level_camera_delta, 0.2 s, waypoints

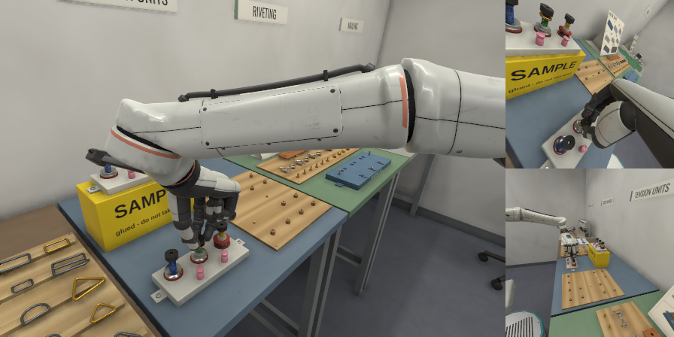R -95 372 461, 0 100 0, 34 0 94, 14, tips 18 47 175, 34 82 177, 9 84 177, -15 62 79, -31 59 72. Camera 441, 2 42 91, 100 -5 0

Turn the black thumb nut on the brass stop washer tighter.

R499500500500501500486t514527490i497487495m499486493r500500499l501500500
